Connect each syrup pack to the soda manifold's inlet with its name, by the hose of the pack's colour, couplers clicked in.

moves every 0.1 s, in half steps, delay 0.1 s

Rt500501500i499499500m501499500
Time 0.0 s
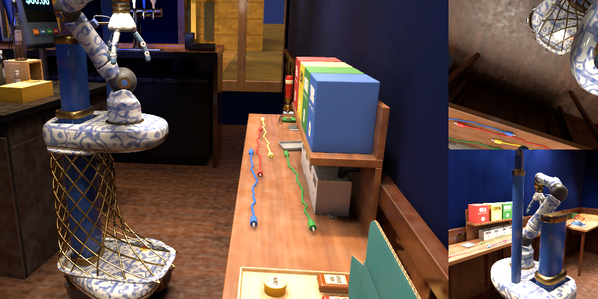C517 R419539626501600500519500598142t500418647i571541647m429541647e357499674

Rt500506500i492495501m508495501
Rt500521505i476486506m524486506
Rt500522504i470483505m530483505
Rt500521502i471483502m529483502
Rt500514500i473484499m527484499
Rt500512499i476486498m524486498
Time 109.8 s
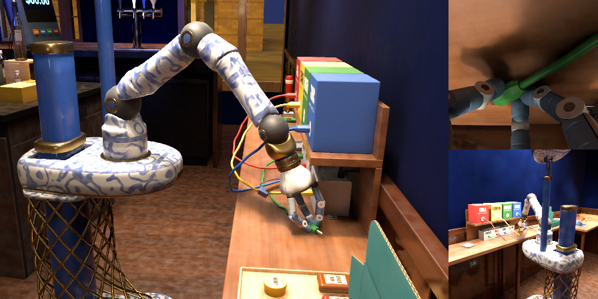C517 R562625495542588480569483570009t500472645i505502646m496499646e486519548

Rt500523490i469483472m531486473
Rt500524489i468483471m532485472
R497498500i467482470m533485471
R484484499500498500500t500525489i467482469m533485470e490484504
R466468495t500526488i466481468m534484468
R439464486500496500500t500521491i470484474m529487475
R415470479500494500500t500523490i468483472m531486473
R395478483502492504500
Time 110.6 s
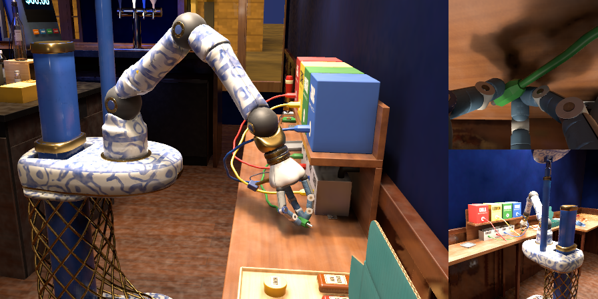C517 R553619493543588481567483572009t500472645i505502647m496499646e480513547

R387482497503488508500t500526488i466481467m534484468
R384486514506484511500t500529485i463480462m536483463
R383490527507482513500t500530484i462479460m537482461
R383494535506480514500e442462514
R385496539507478515500
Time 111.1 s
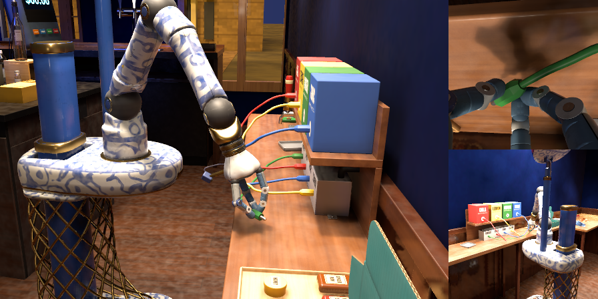C517 R523616496538592488559485579009t500472645i505502647m496499646e461501543

R388494542507478515500
R392492546507478518500
R402486562506478520500
R418480580508478521500
R439472596509478522500
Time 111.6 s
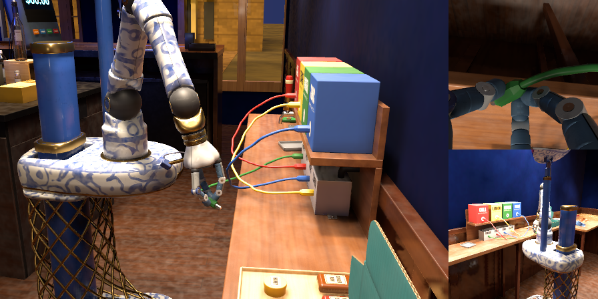C517 R496613509526596499545489589009t500472645i505502647m496499646e448492551

R460466606508478524500
R476458607505478521500
R488446602503478517500
R503426589502478510500
R517410575502478504500
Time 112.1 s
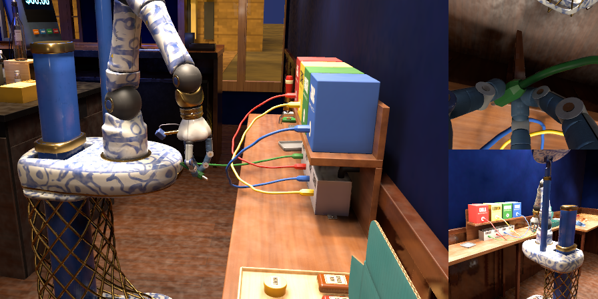C517 R487603536510599505529492595009t500472645i505502647m496499646e438485570

R531400560499480499500
R536396549497482492500
R543392541497482489500
R548394540497482489500
R564410534497480486500
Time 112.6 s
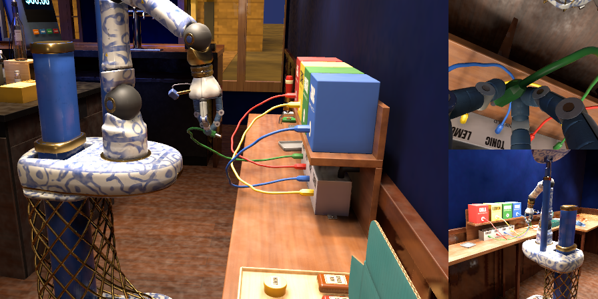C517 R496576550514599504512495599009t500472645i505502647m496499646e423484584

R584428525497478480500
R604458513497480477500
R615486502498480476500
R620506496498482476500
R617514493498482476500
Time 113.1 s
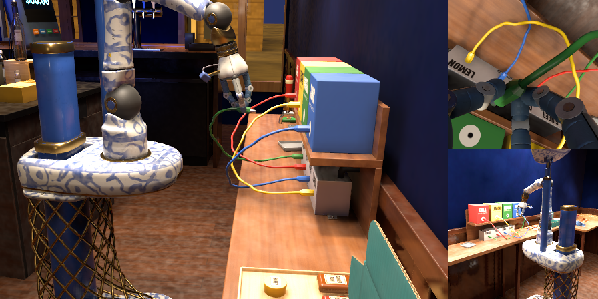C517 R520564554530595504493497600009t500472645i505502647m496499646e427484582

R603518493500486480500
R583520494498490487500
R561518494498492493500
R541516498
R521510498500498497500t500527487i464480464m536483465
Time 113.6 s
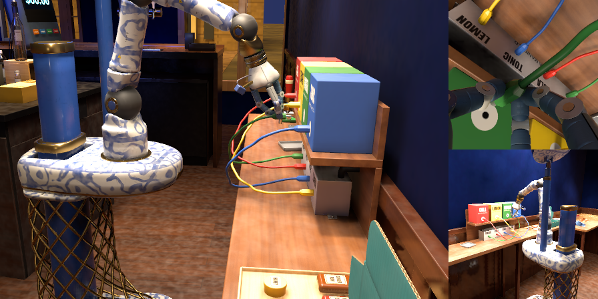C517 R542569553540591507483500598009t500472645i505502647m496499646e443486573

Rt500522491i469483473m530486474
Rt500521491i470484474m529487475
hold
R503498500
R507494504500502503500
